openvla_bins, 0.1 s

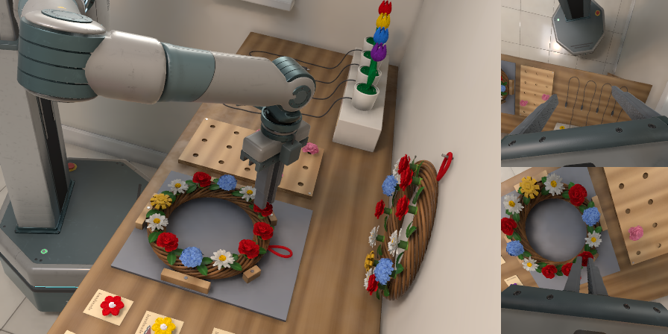R 28 61 928, -12 75 65, 71 -39 59, 14. L -48 -466 1167, -12 75 65, -8 -66 75, 128. Camera 728, 12 -75 -65

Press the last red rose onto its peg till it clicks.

128 131 130 128 128 128 27 128 128 128 128 128 128 255
